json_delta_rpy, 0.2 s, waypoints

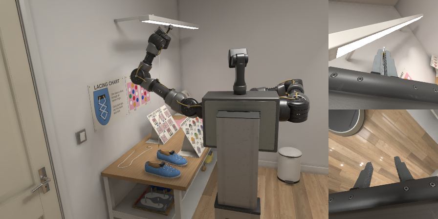R 490 -37 222, 6 13 -99, 70 71 13, 50. L 440 546 964, 85 38 36, 51 -43 -74, 5. Base. Camera -1188 -59 852, 90 35 -25, 34 -94 -7

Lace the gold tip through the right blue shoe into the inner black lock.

{"right": {"position": {"x": 2.7, "y": 0.1, "z": -1.4}, "rotation": {"roll": 0.0, "pitch": 0.2, "yaw": 0.0}}, "left": {"position": {"x": 4.5, "y": 0.1, "z": -1.2}, "rotation": {"roll": 0.0, "pitch": 0.1, "yaw": 0.0}, "grip": 0.00}, "base": {"forward": -0.4, "left": 0.0, "turn_left": 0.6}}
